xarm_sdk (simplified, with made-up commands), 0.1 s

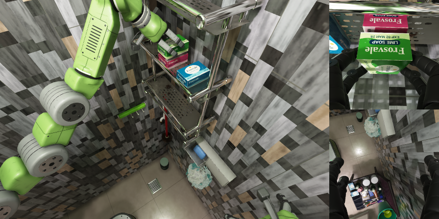R 674 -206 1381, 28 24 -93, 94 -25 22, 126, tips 18 -74 147, 18 74 147, -18 74 147, -18 -74 147. L 763 335 1565, 65 0 -76, 0 100 -1, 58, tips 18 37 147, 18 -37 146, -18 -37 146, -18 37 146. Camera 465 -111 1892, 29 52 -80, 85 -53 -3
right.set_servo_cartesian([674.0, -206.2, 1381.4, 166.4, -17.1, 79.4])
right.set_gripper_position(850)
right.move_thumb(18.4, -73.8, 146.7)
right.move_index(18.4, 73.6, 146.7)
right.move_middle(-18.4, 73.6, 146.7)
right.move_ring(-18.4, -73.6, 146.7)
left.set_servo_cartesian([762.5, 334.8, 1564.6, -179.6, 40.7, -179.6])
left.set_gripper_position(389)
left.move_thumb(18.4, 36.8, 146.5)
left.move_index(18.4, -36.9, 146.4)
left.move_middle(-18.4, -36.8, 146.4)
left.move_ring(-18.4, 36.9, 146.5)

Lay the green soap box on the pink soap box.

right.set_servo_cartesian([673.3, -206.4, 1381.8, 166.3, -17.1, 79.4])
left.set_servo_cartesian([762.2, 335.5, 1563.9, -179.8, 41.0, -179.9])
left.set_gripper_position(290)
left.move_thumb(18.4, 30.2, 145.8)
left.move_index(18.4, -25.9, 144.8)
left.move_middle(-18.4, -25.7, 144.8)
left.move_ring(-18.4, 25.5, 144.8)
